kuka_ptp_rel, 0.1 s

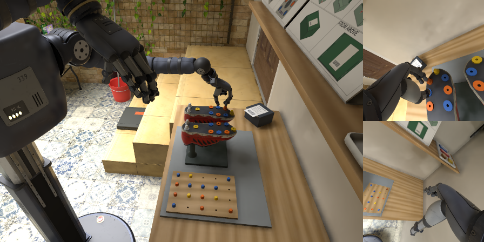R joints 120 10 -78 101 -95 102 -91, 437 54 613, 0 0 -100, 100 0 0, 96, tips 15 -12 123, 21 106 124, 4 106 125, -13 107 122, -28 104 102. L joints -1 58 13 82 39 -62 30, 474 653 230, 1 1 -100, -77 -64 -1, 21, tips 15 -28 124, 23 -65 125, 6 -65 125, -10 -40 65, -21 -38 57. Torso joints 875. Base. Camera 718 -269 843, -35 71 -61, 89 45 0

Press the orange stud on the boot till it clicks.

R: PTP_REL {A1 -0.02, A2 -0.29, A3 -0.10, A4 -0.38, A5 -0.08, A6 -0.05, A7 -0.13}
L: PTP_REL {A1 0.36, A2 -0.57, A3 -0.61, A4 -1.03, A5 -0.32, A6 0.95, A7 -0.32}
L: GRIP(22.1)
